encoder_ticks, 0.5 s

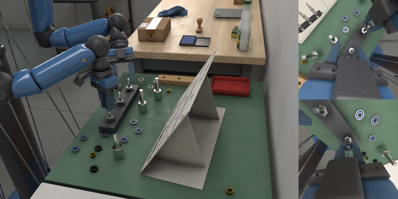R joints -37 -1 108 0 -107 -23, 355 -6 97, 0 0 -100, 87 -50 0, 26. L joints 3 -15 121 33 -93 -66, 384 110 135, 21 -53 -82, -93 -36 0, 50. Torso joints 762. Base. Camera 743 -810 669, -23 81 -54, 97 24 -7
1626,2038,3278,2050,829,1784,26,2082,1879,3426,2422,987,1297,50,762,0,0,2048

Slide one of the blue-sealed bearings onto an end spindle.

1626,2035,3258,2050,852,1784,0,2082,1879,3426,2422,987,1297,50,762,0,0,2048
